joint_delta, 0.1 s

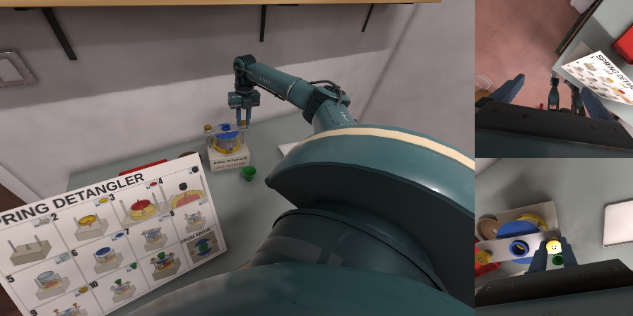R joints 69 69 -59 63 -102 97 27, 465 -578 181, 1 0 -100, -59 -81 0, 25. L joints 132 42 -113 89 -60 97 -137, 464 230 390, 0 0 -100, 0 -100 0, 110. Torso joints 457. Base. Head -51 41. Camera 82 -66 553, 47 -58 -66, -78 -63 0

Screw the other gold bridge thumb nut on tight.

R492498514495500506774494 L500501500501500500500500 B500500500 E501500
